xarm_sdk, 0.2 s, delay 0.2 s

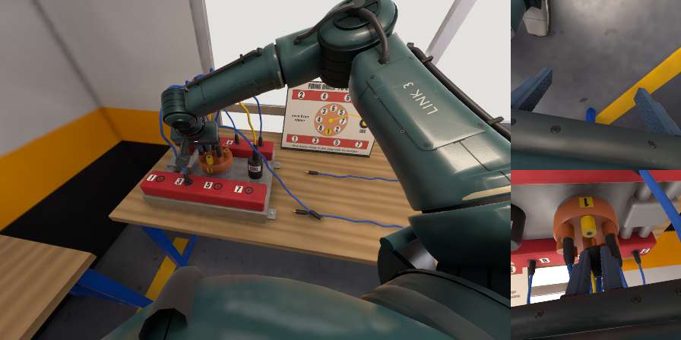R 575 -30 1007, 55 -14 -83, 26 97 1, 14. L 54 376 425, -1 -2 -100, 1 100 -2, 110. Base. Head -20 43. Camera 107 -28 1319, 69 -25 -68, -34 -94 0
right.set_servo_cartesian([575.2, -29.7, 1007.0, 179.3, 34.3, 164.4])
right.set_gripper_position(112)
left.set_servo_cartesian([53.5, 376.0, 424.8, -179.1, -0.4, 179.5])
left.set_gripper_position(850)
base.move(0.0, 0.0, 0.0)
head.move(-20.0, 43.0)

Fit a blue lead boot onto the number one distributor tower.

right.set_servo_cartesian([574.8, -33.5, 1001.8, 179.3, 34.2, 164.4])
right.set_gripper_position(0)
left.set_servo_cartesian([53.5, 375.8, 424.8, -179.1, -0.4, 179.5])
base.move(0.1, 0.0, 0.0)
